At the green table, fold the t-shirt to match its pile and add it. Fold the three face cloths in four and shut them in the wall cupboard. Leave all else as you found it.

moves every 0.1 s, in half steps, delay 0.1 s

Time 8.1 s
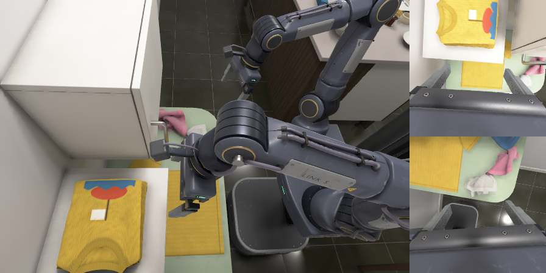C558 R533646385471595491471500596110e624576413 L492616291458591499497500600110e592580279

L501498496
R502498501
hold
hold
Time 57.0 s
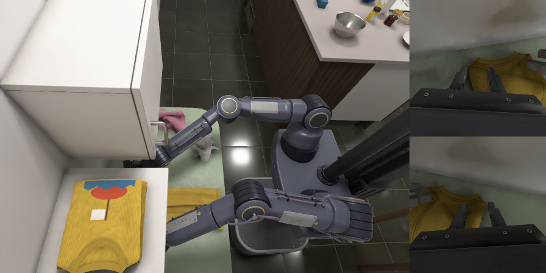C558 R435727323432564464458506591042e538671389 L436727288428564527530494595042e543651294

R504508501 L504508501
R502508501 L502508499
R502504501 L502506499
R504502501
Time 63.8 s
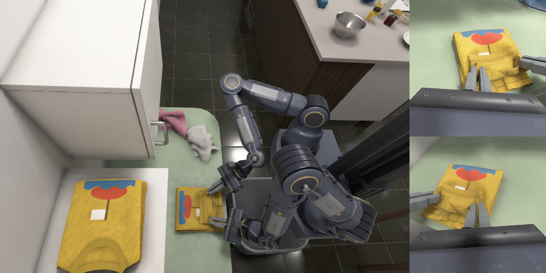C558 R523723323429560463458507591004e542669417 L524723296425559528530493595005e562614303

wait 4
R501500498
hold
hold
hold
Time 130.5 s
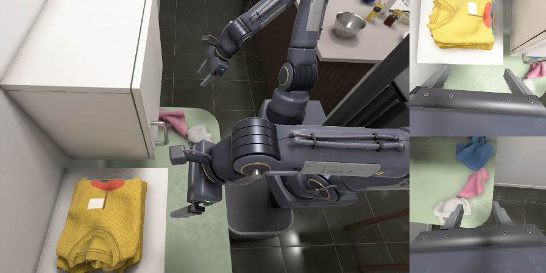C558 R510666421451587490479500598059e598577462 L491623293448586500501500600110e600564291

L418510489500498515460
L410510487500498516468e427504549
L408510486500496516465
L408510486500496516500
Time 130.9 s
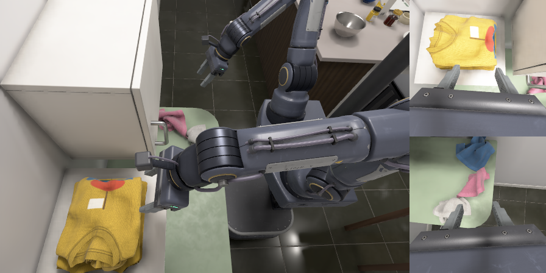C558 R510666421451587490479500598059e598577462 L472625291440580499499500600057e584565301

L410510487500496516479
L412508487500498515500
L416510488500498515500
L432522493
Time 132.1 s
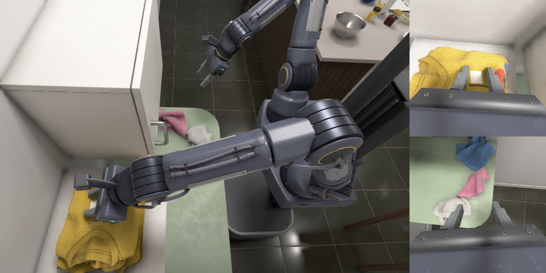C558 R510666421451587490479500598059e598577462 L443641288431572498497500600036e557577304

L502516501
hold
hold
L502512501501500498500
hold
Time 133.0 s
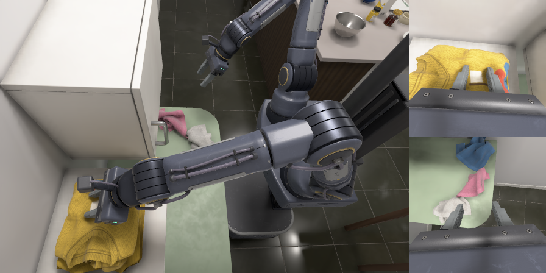C558 R510666421451587490479500598059e598577462 L443642288430571498497500600036e558577304

L510466501
L515448500501500498503
L524446502
L537452508499502496515
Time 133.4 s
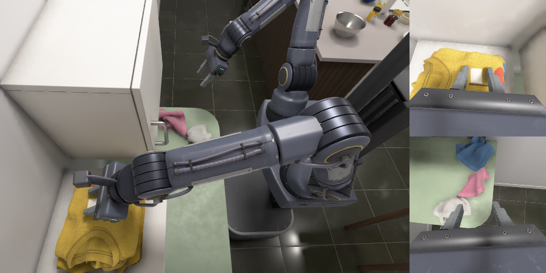C558 R510666421451587490479500598059e598577462 L446633288431572498497500600036e562574304

L558464517500504492500
L579476523501506490526
L590482526499506487500e568468501
L590482526500506485512
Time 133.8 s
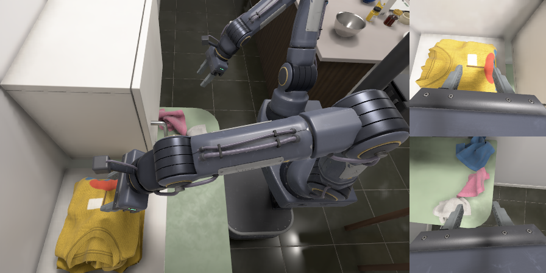C558 R510666421451587490479500598059e598577462 L461627293436577500501500600062e575568304

L590482528500506485500
L589484525500506485512
L589482525499508487500
L590482526499508487511
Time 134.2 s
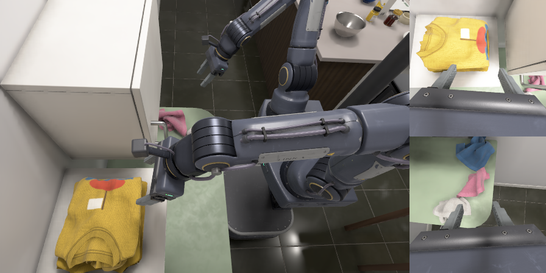C558 R510666421451587490479500598059e598577462 L480623299444583503506500600086e591564299

L590482526500506485500
L586482527500506485503
L563488519499504489500
L541492511500502494500
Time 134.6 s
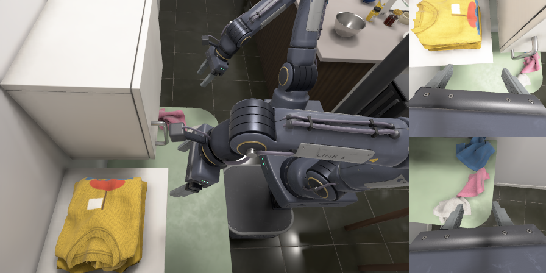C558 R510666421451587490479500598059e598577462 L497620304452588505510500599100e603565289

L519496505
hold
hold
hold
B495500500
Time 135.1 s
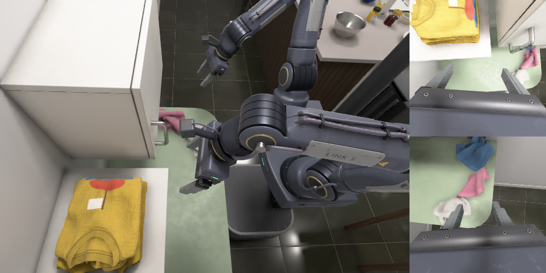C558 R510666421451587490479500598059e598577462 L499620304453588505510500599100e604565287

B483500500
B469500500
B461500500
B463500500
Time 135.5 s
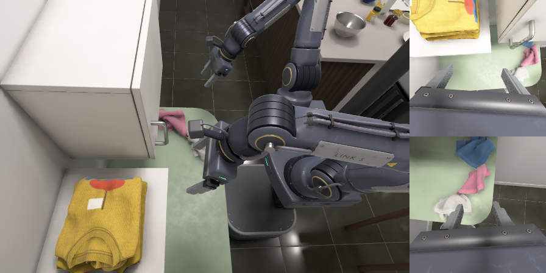C558 R519666422451587490479500598059e610577462 L508620305453588505510500599100e616565287

B477500500
hold
hold
hold
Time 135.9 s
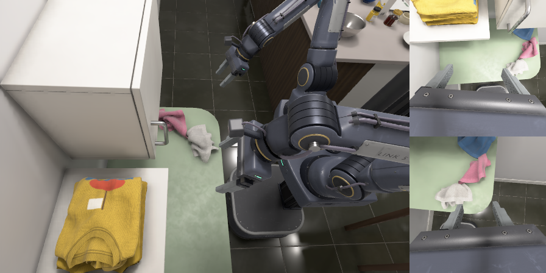C558 R528666422451586490479500598059e615577463 L518619305453588505510500599100e621565288

hold
hold
hold
hold
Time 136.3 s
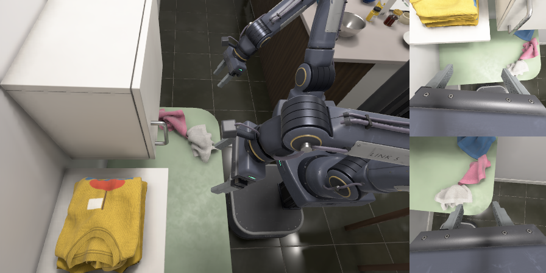C558 R527666422451587490479500598059e615577463 L517620305453588505510500599100e621565288

hold
hold
hold
R502502499 L502502499
R502514499e500516500 L502514499e500516500
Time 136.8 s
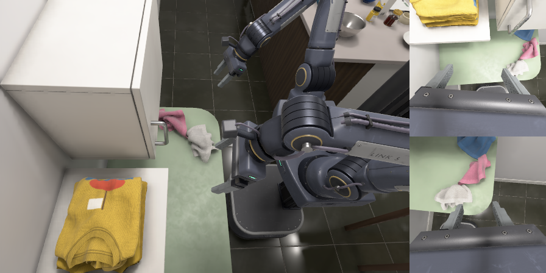C558 R527666422451587490479500598059e615577463 L517620305453588505510500599100e621565288

R502530501e502534501 L502532501e500534500
R502544501e498542499 L504544501e500542500
R502550499e492540498 L504550501e500542500
R502546499e496540499 L502546499e500542500
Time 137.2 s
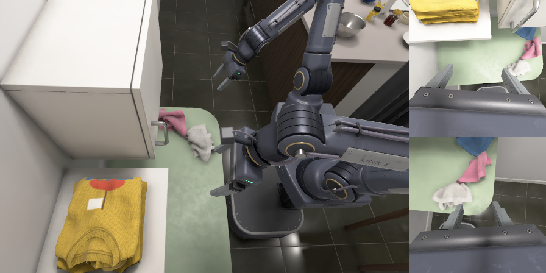C558 R527674422451587490479500598059e614585463 L517628305453588505510500599100e621573288

R502540501e500540500 L502538499e500542500
R502536501e502542501 L502534501e500542500
R502524501e508540502 L502524499e500540500
hold
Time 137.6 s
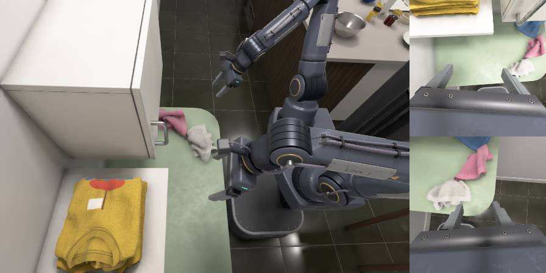C558 R527683422451587490479500598059e615594463 L516637305453588505510500599100e621582288

R502500499 L504500501
hold
hold
hold
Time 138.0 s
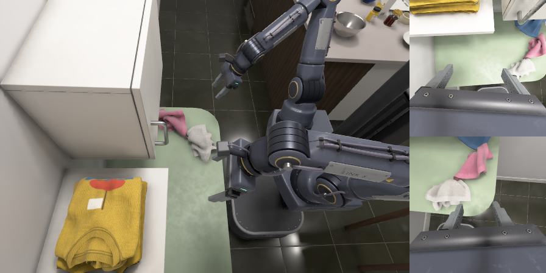C558 R527684422451587490479500598059e615594463 L517637305453588505510500599100e621583288

R501506498501504498500 L504516509501498498496
R499512496499508496497 L505534522499494496488
R496520493500514492500 L505552536500490494500
R496526491501518490500 L508566548500490492479
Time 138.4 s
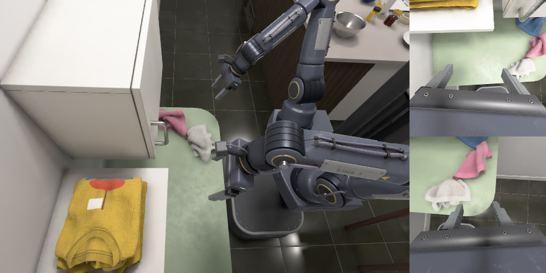C558 R527686421453588492484501599059e610594462 L517642308455589503507500600095e619582291

R494528490501518488500 L509574552501488490500
R496530491501518488497 L509576554501488490492
R496530491501520490500 L507576553501488490500
R497528489501520490500 L508574550501488490491
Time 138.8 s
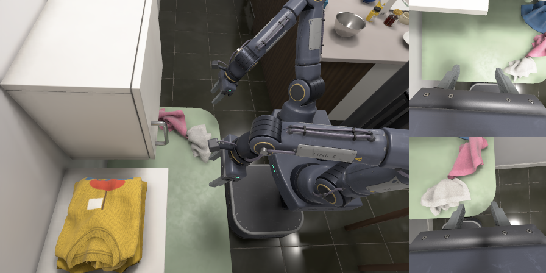C558 R525692419460592498498501600053e598599464 L518659320462592499498500600071e612580303

R497528489501520488500 L510574550501488490500
R495528488501518488496 L509574552500488492495
R495528486499518489500 L507574551502488492500
R493530486498516491500 L505572553503490490496
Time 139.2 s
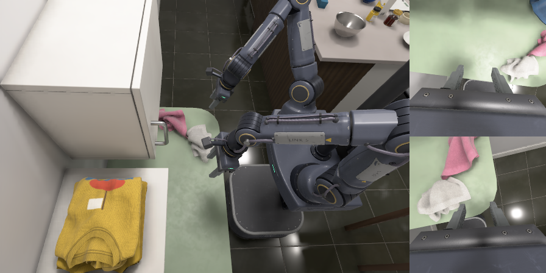C558 R524699417469595504512500599049e586604465 L519676331469595496489500599057e602581317

R492532483498516491500 L505572553503490490500
R492532483498516491496e451534500 L504574555502492492497
R492532483498516491500e453534498 L505574553502492492500
R492532481498516491500e454532494 L505572553503492490496
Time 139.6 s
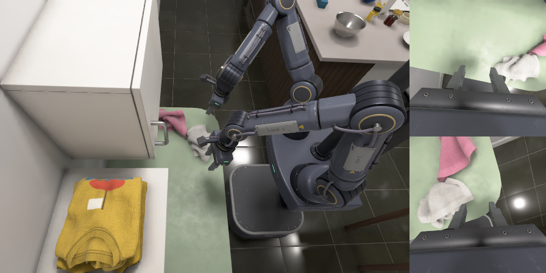C558 R522706414476597506525500597045e576611464 L520692343476597495482500598050e592587331

R492530481498516493500 L503570552504492493500
R492532481496516493496 L504572555504490493496
R492532483496516491500 L503570552502490492500
R492528483498516491500 L504568549502492492500e461548554
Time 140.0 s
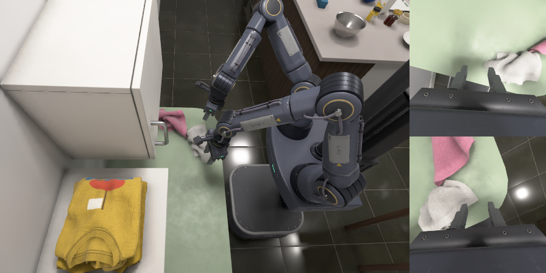C558 R520714410483598506537501593041e567617462 L520708355482598495474500597042e582596343

R495520486499512496500 L503550536502494494500
R498512491499506498500 L503526521503496497500
L504510509
hold
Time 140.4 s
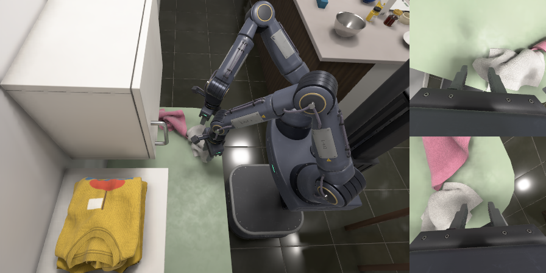C558 R518718408488599506544500590041e563620461 L521718363487599496470500595042e578601349

hold
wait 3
L501500496
hold
L501498498
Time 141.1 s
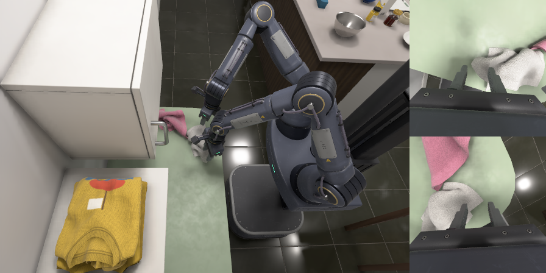C558 R518718408487599506543500590041e563620461 L521718362487599496470500595042e578601349

hold
hold
R502506499500502500500 L501508498
R502516499498506501500 L501516496502496501500
R502526499495508503500 L501526496504494501500
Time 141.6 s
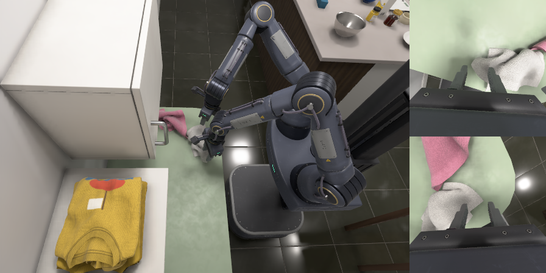C558 R518719408487599506544500590041e563621461 L520719362487599496470500595042e577602349

R502532499495510503503e490522508 L503532495506492502503
R502534501495510503500e488526507 L502534494505492503500
R501532498497508503500 L501532496505494503500
R501524498 L502526499504496501500
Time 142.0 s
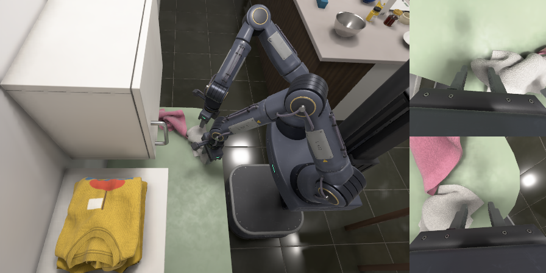C558 R518726408486599503551504586041e560625462 L520726362485599499465496593044e573605349

R502518499500502500500 L503518497
R502512499 L501512498
R502512499 L501512498
R501508498 L502510499
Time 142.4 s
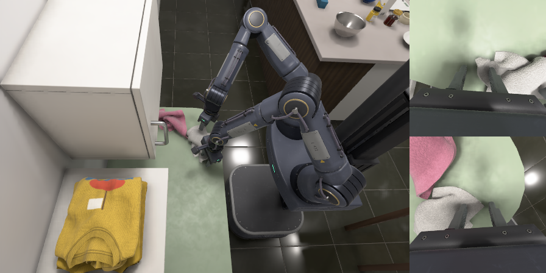C558 R519730408486599503552505585044e559627461 L520730362485599500463495593045e571607350

R501504498 L502508499
hold
R502502501500500500500
hold
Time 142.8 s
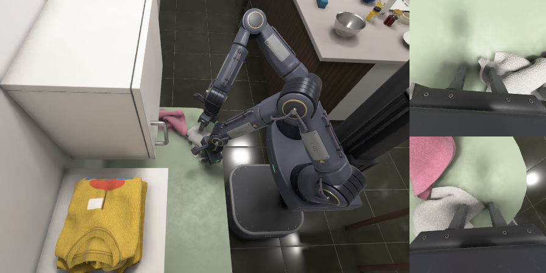C558 R519731408485599503552505585044e559628462 L520731362485599500463494593044e570607350

hold
R501502498500500500493 L503506497498500499492
hold
R502502501
